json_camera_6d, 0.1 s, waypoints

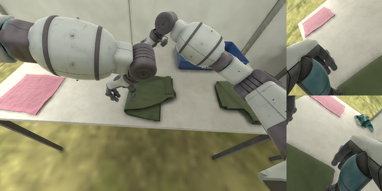R -7 -166 669, 5 62 78, -98 -10 14, 53, tips 21 21 153, 30 95 155, 6 95 154. L -91 8 556, 9 62 78, 97 12 -21, 52, tips 21 -22 153, 30 -94 155, 6 -94 155. Base. Head -17 52. Camera 536, 0 -62 -78
{"right": {"position": [-0.007, -0.166, 0.669], "rotation": [-0.166, 0.775, -0.609, -0.985, -0.097, 0.145], "gripper": 0.053, "thumb": [0.021, 0.021, 0.153], "index": [0.030, 0.095, 0.155], "middle": [0.006, 0.095, 0.154]}, "left": {"position": [-0.091, 0.008, 0.556], "rotation": [0.222, -0.776, 0.590, 0.971, 0.121, -0.206], "gripper": 0.052, "thumb": [0.021, -0.022, 0.153], "index": [0.030, -0.094, 0.155], "middle": [0.006, -0.094, 0.155]}, "base": [0.000, 0.000, 0.000], "head": [-0.299, 0.901]}

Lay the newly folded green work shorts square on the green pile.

{"right": {"position": [-0.029, -0.153, 0.686], "rotation": [-0.140, 0.779, -0.611, -0.988, -0.069, 0.138], "gripper": 0.053, "thumb": [0.022, 0.021, 0.153], "index": [0.030, 0.094, 0.155], "middle": [0.006, 0.096, 0.154]}, "left": {"position": [-0.090, 0.015, 0.563], "rotation": [0.170, -0.782, 0.600, 0.981, 0.079, -0.175], "gripper": 0.052, "thumb": [0.021, -0.022, 0.153], "index": [0.030, -0.093, 0.154], "middle": [0.006, -0.094, 0.155]}, "base": [0.000, -0.001, 0.000], "head": [-0.295, 0.901]}
